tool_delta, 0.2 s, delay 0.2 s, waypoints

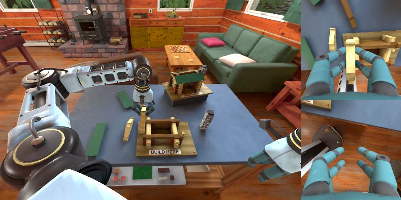R 330 383 124, 0 100 0, 98 0 20, 31, tips 19 -24 131, 19 24 131, -19 24 131, -19 -24 131. L -32 424 392, -1 100 1, 100 1 -6, 14, tips 18 14 131, 19 -16 131, -19 -15 131, -19 16 130. Base. Head 40 42. Camera 574, 0 67 74, 100 0 0

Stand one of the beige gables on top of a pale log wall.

R500500500499500500501i500500500m500500500r500500500 L487524520499499492486t500488495i500519492m500517493r500484493 B500500500 E499500
